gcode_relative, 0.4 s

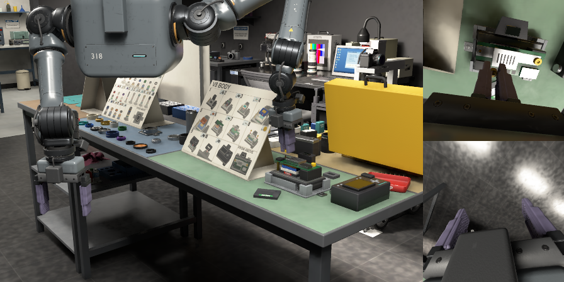R 511 -10 957, 0 0 -100, 0 -100 0, 94. L 81 507 998, -9 9 -99, 69 73 1, 13. Base. Camera 1501 492 1393, -96 -15 -26, -15 99 -2

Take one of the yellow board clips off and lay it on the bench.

T2 G91 G1 X90.9 Y11.6 Z-15.0 A-3.3 B-3.6 C-0.5 S0.4
